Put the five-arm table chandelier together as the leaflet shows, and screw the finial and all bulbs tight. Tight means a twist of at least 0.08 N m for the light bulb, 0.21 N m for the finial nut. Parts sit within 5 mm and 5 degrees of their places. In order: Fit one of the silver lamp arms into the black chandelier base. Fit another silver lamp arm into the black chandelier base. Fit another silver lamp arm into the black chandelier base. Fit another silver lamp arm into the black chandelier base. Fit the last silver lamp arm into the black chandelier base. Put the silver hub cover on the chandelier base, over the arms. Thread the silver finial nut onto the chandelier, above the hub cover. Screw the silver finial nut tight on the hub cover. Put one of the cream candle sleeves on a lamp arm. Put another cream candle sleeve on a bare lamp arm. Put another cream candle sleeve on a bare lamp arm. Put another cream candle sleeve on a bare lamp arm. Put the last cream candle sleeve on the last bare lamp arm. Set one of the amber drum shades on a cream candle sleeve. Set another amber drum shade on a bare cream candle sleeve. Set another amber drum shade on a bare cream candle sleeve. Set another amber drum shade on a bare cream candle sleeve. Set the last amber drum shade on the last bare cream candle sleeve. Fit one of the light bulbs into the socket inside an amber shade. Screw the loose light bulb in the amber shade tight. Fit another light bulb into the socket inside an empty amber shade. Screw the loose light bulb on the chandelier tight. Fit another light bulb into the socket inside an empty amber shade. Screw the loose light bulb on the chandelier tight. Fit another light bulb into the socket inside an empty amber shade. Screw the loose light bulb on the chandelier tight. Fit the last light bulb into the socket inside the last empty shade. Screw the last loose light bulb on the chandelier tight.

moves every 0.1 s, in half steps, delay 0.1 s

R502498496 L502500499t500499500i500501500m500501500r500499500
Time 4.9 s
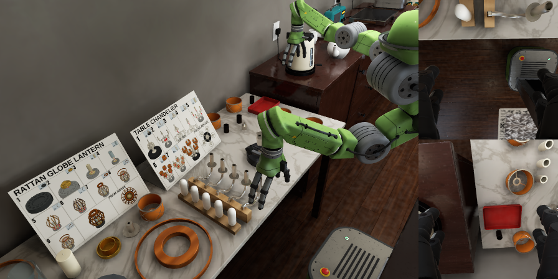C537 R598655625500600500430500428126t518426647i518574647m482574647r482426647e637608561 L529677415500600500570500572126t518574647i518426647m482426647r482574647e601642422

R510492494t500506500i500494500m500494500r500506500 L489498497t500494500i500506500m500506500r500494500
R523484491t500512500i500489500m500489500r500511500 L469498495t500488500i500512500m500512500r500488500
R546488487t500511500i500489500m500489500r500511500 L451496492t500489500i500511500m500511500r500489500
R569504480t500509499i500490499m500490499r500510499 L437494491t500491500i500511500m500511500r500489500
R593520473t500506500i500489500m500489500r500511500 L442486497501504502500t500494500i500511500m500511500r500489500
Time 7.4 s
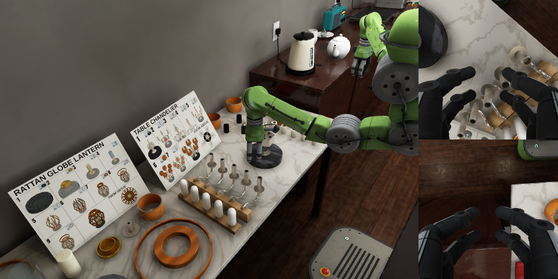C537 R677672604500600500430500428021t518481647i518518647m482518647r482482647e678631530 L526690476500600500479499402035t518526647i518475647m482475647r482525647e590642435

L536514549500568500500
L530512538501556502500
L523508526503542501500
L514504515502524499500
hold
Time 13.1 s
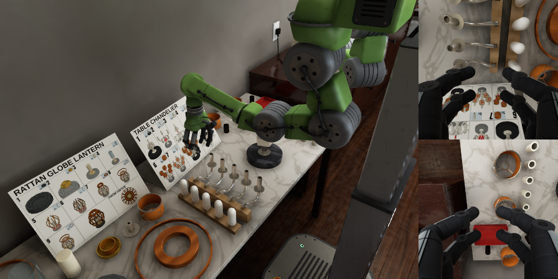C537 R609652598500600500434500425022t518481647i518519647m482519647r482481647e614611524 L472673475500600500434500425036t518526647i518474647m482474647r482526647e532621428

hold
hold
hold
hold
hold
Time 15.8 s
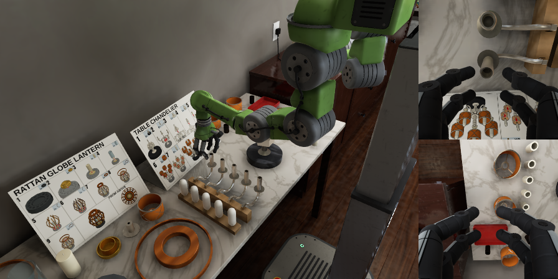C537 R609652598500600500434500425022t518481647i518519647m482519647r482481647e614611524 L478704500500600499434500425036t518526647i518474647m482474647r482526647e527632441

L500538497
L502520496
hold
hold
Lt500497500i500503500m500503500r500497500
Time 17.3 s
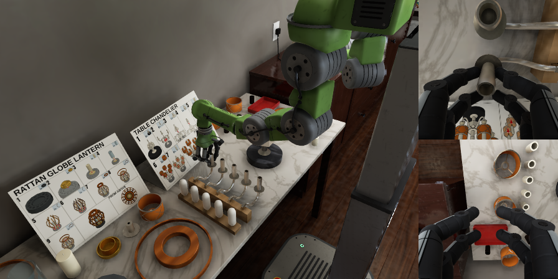C537 R609652598500600500434500425022t518481647i518519647m482519647r482481647e614611524 L478712500500600500434500425017t518515647i518482647m482487647r482513647e527635442

Lm500505500r500495500
Lm500505500r500495500
Lt500497499i500504499m500504498r500496498
Lt500491497i500513496m500511494r500489494
Lt500486494i500521491m500519489r500481489
Lt500485493i500522490m500520489r500480489
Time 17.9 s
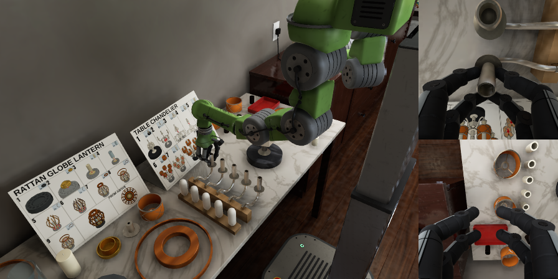C537 R609652598500600500434500425022t518481647i518519647m482519647r482481647e614611524 L478712500500600500434500425014t518514646i518484646m482494646r482506646e527635442

Lt500484493i500522490m500520489r500480489
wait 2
L501482499
L501464499
L502454499
L503452503
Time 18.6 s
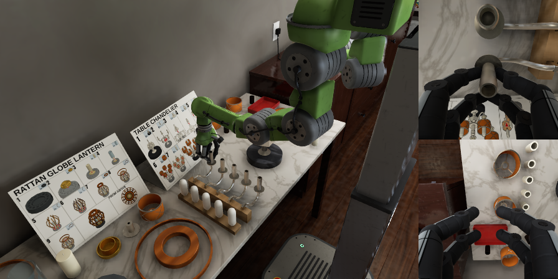C537 R609652598500600500434500425022t518481647i518519647m482519647r482481647e614611524 L478708500500600500434500425013t518514646i518485646m482495645r482505645e527634441

L509452516500494500500
L518452535500484500500
L530456564500474500500
L541458589500464500500
L550460600500458500500
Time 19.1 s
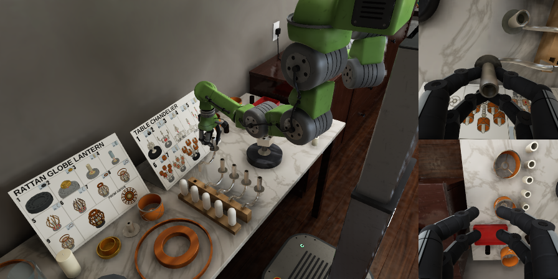C537 R609652597500600500434500425022t518481647i518519647m482519647r482481647e614611524 L483696511500600500445500416013t518514646i518485646m482495645r482505645e527631445

L556458603501456499500
L568456595501454499500
L578454588503452500500
L589456576503452500500
L596456567503454500500
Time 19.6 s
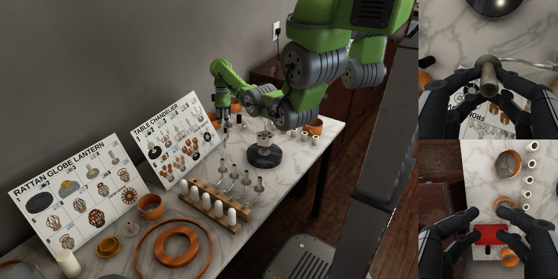C537 R609652598500600500434500425022t518481647i518519647m482519647r482481647e614611523 L501685537499600500485500401013t518514646i518485646m482495645r482505645e529624463

L601458557501456499500
L602462549503458497500
L588478537503464497500
L569494527501470499500e528484523
L544514517501482499500
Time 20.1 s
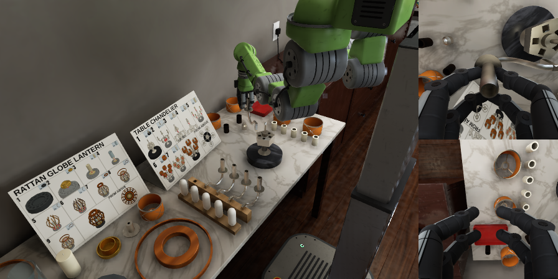C537 R609652598500600500434500425022t518481647i518519647m482519647r482481647e614611523 L526677551499600501523501403013t518514646i518485646m482495645r482505645e539619474

L522524510501492499500
L507522499501496499500
hold
hold
hold
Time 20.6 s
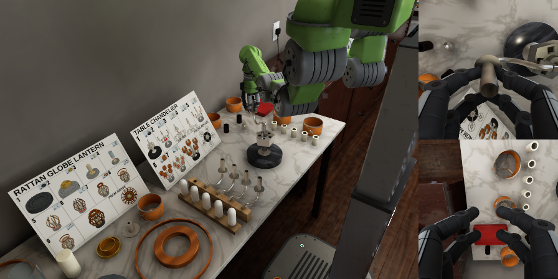C537 R609652598500600500434500425022t518481647i518519647m482519647r482481647e614611523 L531681553500600501529501404013t518514646i518485646m482495645r482505645e542619476

hold
hold
L500502500497500500500
L500506503496500501500
L501510501496500501500
L501514499
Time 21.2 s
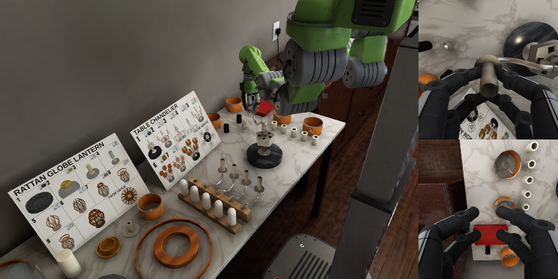C537 R609652598500600500434500425022t518481647i518519647m482519647r482481647e614611523 L530682554500600500529500404013t518514646i518485646m482495645r482505645e542618477

L500516497
L500516494i500520491
L499508496
hold
hold
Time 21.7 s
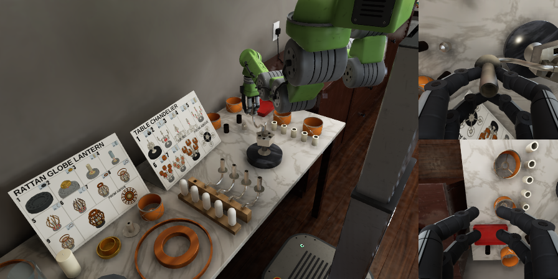C537 R609652598500600500434500425022t518481647i518519647m482519647r482481647e614611523 L531686554499600499529499404013t518514646i518485646m482495645r482505645e542618478

L502506496503500500500
L502516496
L500520494
L502518496t500488495i500515494m500515493r500485493
L500512497t500496499i500505499m500505498r500495498
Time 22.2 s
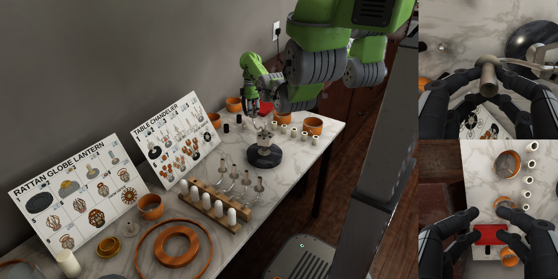C537 R609652598500600500434500425022t518481647i518519647m482519647r482481647e614611523 L531689554499600500529500404013t518514646i518485646m482495645r482505645e542620477

L500502497t500501500i500499500m500499500r500501500
Lt500501500i500499500m500499500r500501500
Lt500502499i500499499m500499499r500501499
Lt500502499i500499499m500498499r500502499
Lt500506500i500495500m500493500r500507500
